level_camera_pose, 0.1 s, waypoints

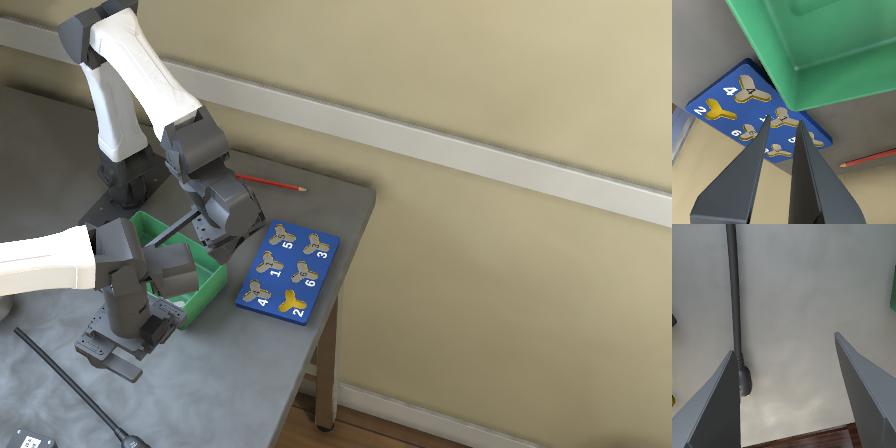R -285 1334 820, -2 100 -2, 50 3 86, 75. L -142 1351 992, 30 95 12, -38 0 93, 21. Camera 2262, 2 79 62, 100 -3 0
R429833455498600498550503586075 L464838498530595512462500593021

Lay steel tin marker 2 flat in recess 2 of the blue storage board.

L457836495528594517445502584021
